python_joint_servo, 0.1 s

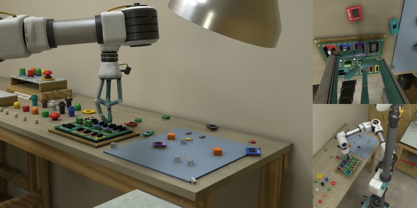R joints 105 48 -104 105 -86 88 -1, 483 -185 44, -6 -9 -99, -55 -83 10, 40, tips 0 -18 199, -38 -22 123, -15 9 200. Torso joints 281. Base. Camera -448 -1244 418, 72 66 -22, 67 -74 2
arm.servo_j([1.836, 0.839, -1.811, 1.832, -1.496, 1.537, -0.015])
arm.gripper.move(0.040)
arm.move_thumb(0.000, -0.018, 0.199)
arm.move_index(-0.038, -0.022, 0.123)
arm.move_middle(-0.015, 0.009, 0.200)
torso.move(0.281)
base.move(0.000, 0.000, 0.000)

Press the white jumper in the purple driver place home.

arm.servo_j([1.837, 0.837, -1.812, 1.834, -1.498, 1.538, -0.013])
arm.gripper.move(0.041)
arm.move_middle(-0.016, 0.008, 0.200)
